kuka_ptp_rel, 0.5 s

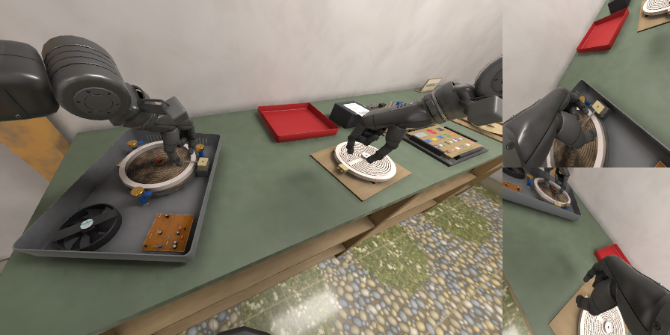R joints 121 80 -75 106 106 -79 -9, 490 -358 138, 0 0 -100, 79 61 0, 17, tips 15 24 124, 15 70 126, 6 44 74, -10 41 66, -22 39 60. L joints 143 33 -113 103 95 -53 42, 571 65 107, -2 0 -100, -87 49 2, 18, tips 15 -23 124, 15 -70 125, 7 -43 74, -10 -40 66, -21 -39 60. Torso joints 102. Base. Head -12 28. Camera 237 -19 386, 69 -18 -70, -19 -98 6

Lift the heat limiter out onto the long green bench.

R: PTP_REL {A1 0.05, A2 -0.07, A3 0.01, A4 0.15, A5 -0.08, A6 -0.03, A7 0.21}
R: GRIP(17.5)
L: PTP_REL {A1 -0.08, A2 -8.53, A3 -2.77, A4 -3.92, A5 -4.53, A6 -2.54, A7 17.44}
L: GRIP(18.6)
